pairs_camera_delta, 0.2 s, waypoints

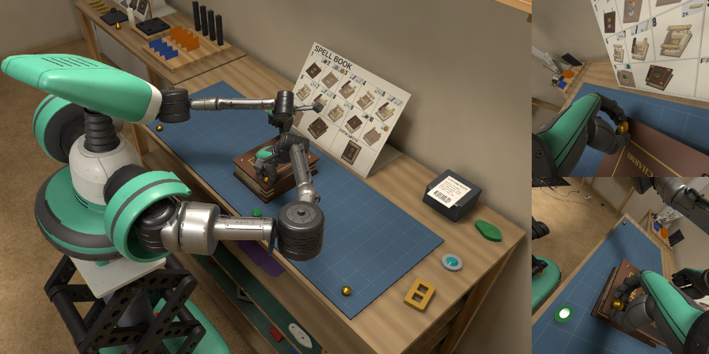R 3 3 1420, 2 72 70, -60 -55 58, 19, tips 16 30 124, 24 63 125, 6 64 125, -9 40 58, -21 40 53. L 61 -142 1569, -2 72 70, 5 70 -72, 19, tips 15 -29 124, 24 -64 125, 6 -63 125, -10 -40 60, -21 -40 54. Base. Camera 1081, 0 -72 -70

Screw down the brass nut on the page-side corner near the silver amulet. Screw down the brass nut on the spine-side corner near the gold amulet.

R: position x=+0 y=+0 z=+0 rotation rx=-0.5 ry=+10.8 rz=+10.4 grip=-15 thumb thumb_x=+0 thumb_y=+10 thumb_z=-3 index index_x=-1 index_y=-4 index_z=-1 middle middle_x=+0 middle_y=-4 middle_z=-1 ring ring_x=+0 ring_y=+1 ring_z=-2 little little_x=+0 little_y=+0 little_z=+0 | L: position x=+0 y=-1 z=+1 rotation rx=+0.0 ry=+10.8 rz=+10.4 grip=-15 thumb thumb_x=+0 thumb_y=-8 thumb_z=-2 index index_x=-1 index_y=+5 index_z=-1 middle middle_x=+0 middle_y=+5 middle_z=-2 ring ring_x=+0 ring_y=-1 ring_z=-3 little little_x=+0 little_y=-1 little_z=-1 | base forward=+0 left=+0 turn_left=+0.0
